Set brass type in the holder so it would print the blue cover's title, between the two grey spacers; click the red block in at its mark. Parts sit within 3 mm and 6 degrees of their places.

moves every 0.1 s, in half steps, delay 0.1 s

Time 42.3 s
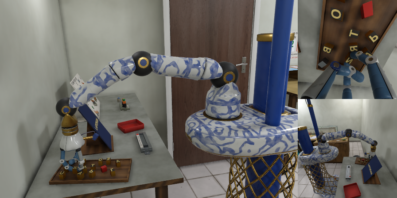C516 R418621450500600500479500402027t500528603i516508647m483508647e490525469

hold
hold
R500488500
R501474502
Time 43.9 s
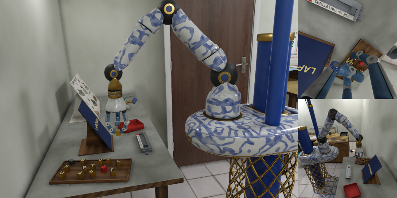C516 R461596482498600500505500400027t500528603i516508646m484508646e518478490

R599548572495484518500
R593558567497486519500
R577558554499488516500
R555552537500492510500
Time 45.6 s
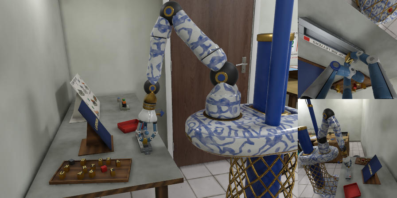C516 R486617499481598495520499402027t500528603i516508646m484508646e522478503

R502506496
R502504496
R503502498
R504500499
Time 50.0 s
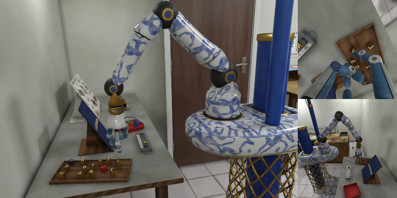C516 R461608460501600500413501451035t500528603i521512647m479512647e513482468

R493528490500512503500
R500516500
hold
R500500500
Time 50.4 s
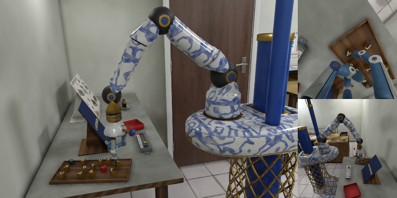C516 R459614458500600500409500459035t500528603i521512647m479512647e510487464

hold
R500500500
R506510501
R512520504499500498500
R509526503
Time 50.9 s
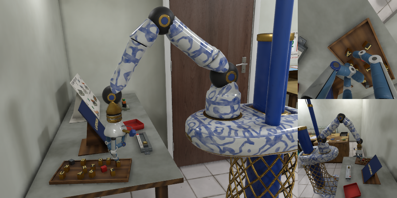C516 R460614458500600500409500459035t500528603i521512647m479512647e509487464

R506526501
R501522502
R501516502
R501512502
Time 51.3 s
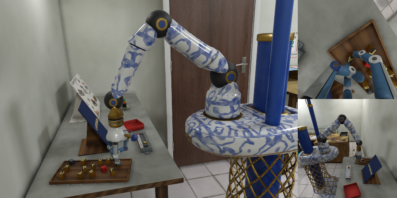C516 R461619458500600500409500459035t500528603i521512647m479512647e507490464

R500506500
hold
R500500500
hold
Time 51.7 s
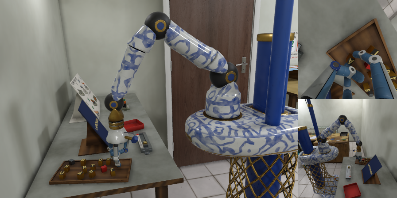C516 R461621458500600500409500459035t500528603i521512647m479512647e506491464

hold
Ri494496500m506497500
hold
hold
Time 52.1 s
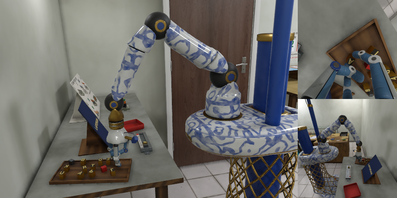C516 R461621458500600500409500459032t500528603i519511647m481511647e506491464

Ri497498499m504498499
Ri495498498m505497498
Ri493498497m507496497
Ri491498496m509496496
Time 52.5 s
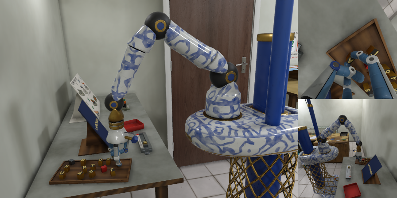C516 R461621458500600500409500459028t500528603i517508647m483509647e506491464

Ri490499496m510497495
Ri489499496m511499495
Ri488500495m512501494
hold
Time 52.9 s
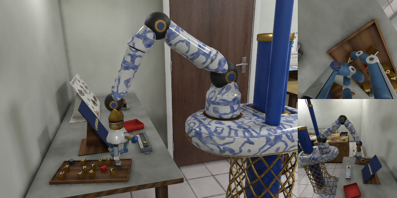C516 R461621458500600500409500459027t500528603i516508647m484507646e506491464

hold
R500488500
R501474502500498500500
R504456509500488500500
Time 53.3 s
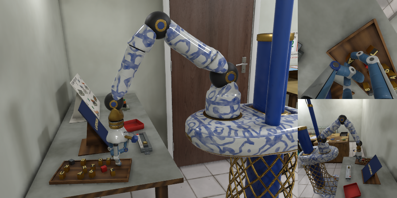C516 R461620458500600500409500458027t500528603i516509647m484509646e506491464

R512440524500476500500
R525430551500454500500
R538430576500434500500
R546440590500422497500
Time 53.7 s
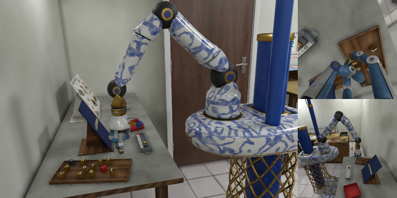C516 R466606468499600500426499433027t500528603i516509647m484509646e516479474

R548456593500418497500
R549480595500416500500
R550502597500416503500
R549528595499418513500
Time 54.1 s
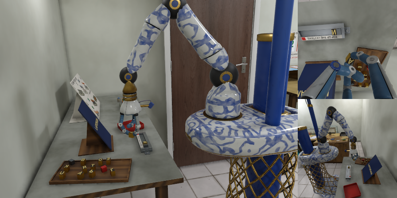C516 R475600485499600500469499405027t500528603i516509647m484509646e523473485

R547548589496426522500
R541554574496440522500
R532550556498458518500
R518540529500476510500
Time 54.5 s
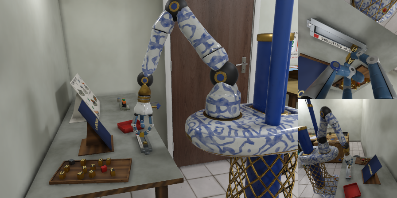C516 R483610502486599495518497402027t500528603i516509647m484509646e528474504

R507530510501490504500
R501516502
hold
hold
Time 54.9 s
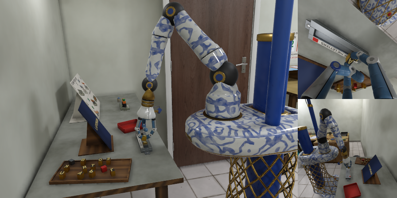C516 R485615505483598494525498403027t500528603i516509647m484509646e525478510

R500508497502502499500
R501516494502504496500
R501516494
R502510496
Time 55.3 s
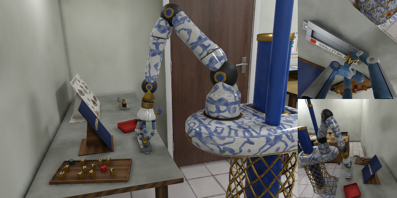C516 R485617504485599495524498403027t500528603i516509647m484509646e523479508

R502506496
R502504496
R503502498
R506500498502500499500
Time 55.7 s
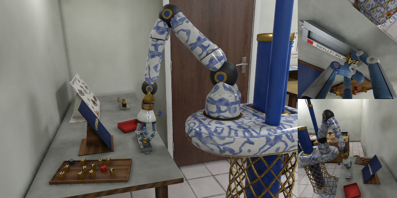C516 R485619503485599495523498403027t500528603i516509647m484509646e521480507

R503500498501500492500
R498502497503500483500
R494506499505500479500
R494506499505500479500
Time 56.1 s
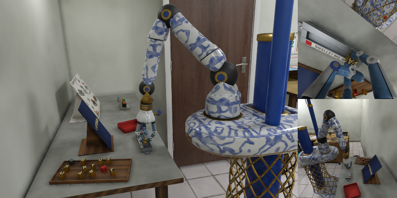C516 R485619503492600496523498403027t500528603i516509646m484509646e520480506

R494504499504500485500
R497502500502500489500i499499501m502499502
Ri498498501m504499503
R499500498500500497500i497497500m506498502
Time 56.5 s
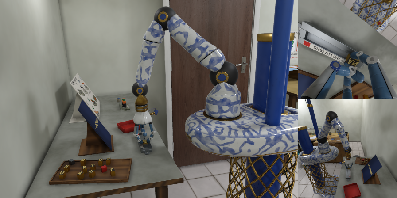C516 R485620503502600498523498403029t500528603i516509647m483509647e516483503

R500500500i495497498m508498500
Ri493497496m509499497
Ri499500498m503502499
Ri502502499m499504499
